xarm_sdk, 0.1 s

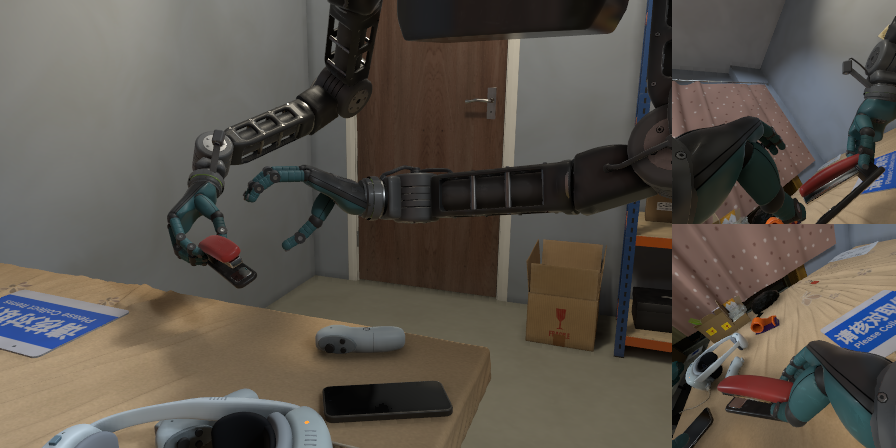R 335 -345 137, 15 82 -56, 90 -34 -26, 24, tips 16 27 124, 20 69 125, 4 64 125, -13 63 121. L 332 -207 201, 64 -54 -54, -42 35 -84, 80, tips 15 0 124, 21 -94 125, 4 -94 125, -12 -95 122. Base. Camera 946 387 404, -77 -59 -24, -61 80 -2
right.set_servo_cartesian([334.8, -344.8, 136.7, -155.0, -51.9, 49.1])
right.set_gripper_position(209)
right.move_thumb(15.9, 27.5, 124.3)
right.move_index(20.2, 68.7, 125.3)
right.move_middle(4.2, 63.6, 124.9)
right.move_ring(-12.5, 63.2, 121.0)
left.set_servo_cartesian([332.1, -207.4, 201.5, -122.9, 0.0, -130.1])
left.set_gripper_position(707)
left.move_thumb(14.9, 0.5, 124.1)
left.move_index(21.0, -94.2, 125.2)
left.move_middle(4.1, -94.5, 125.4)
left.move_ring(-12.4, -94.7, 121.6)
base.move(0.0, 0.0, 0.0)

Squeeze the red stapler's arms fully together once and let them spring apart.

right.set_servo_cartesian([330.1, -334.4, 151.7, -149.2, -49.2, 35.7])
right.set_gripper_position(77)
right.move_thumb(17.7, 60.8, 110.4)
right.move_index(20.0, 48.5, 119.1)
right.move_middle(4.9, 53.9, 120.5)
right.move_ring(-12.2, 59.8, 120.1)
left.set_servo_cartesian([332.1, -207.6, 201.4, -122.9, 0.0, -130.1])
left.set_gripper_position(704)
left.move_thumb(15.0, 0.5, 124.1)
left.move_index(20.9, -94.7, 125.8)
left.move_middle(4.0, -94.0, 125.4)
left.move_ring(-12.5, -94.5, 121.6)
base.move(-0.2, 0.0, 0.0)
